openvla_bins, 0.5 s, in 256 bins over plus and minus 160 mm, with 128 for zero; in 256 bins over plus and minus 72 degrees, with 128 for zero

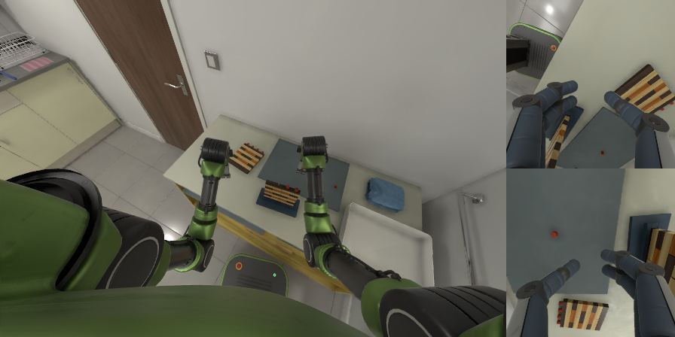R 235 -8 822, -1 56 83, -34 78 -53, 28, tips 0 -23 146, 12 22 147, -12 22 146. L -122 5 765, 0 54 84, -5 -84 54, 35, tips 0 27 145, 12 -25 146, -12 -25 147. Base. Camera 835, 0 -54 -84

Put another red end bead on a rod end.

160 120 205 128 128 127 57 128 128 128 128 128 128 128 128 128 128 128 128 128 128 128 71 128 128 128 128 128 128 128 128 128 128 128 128
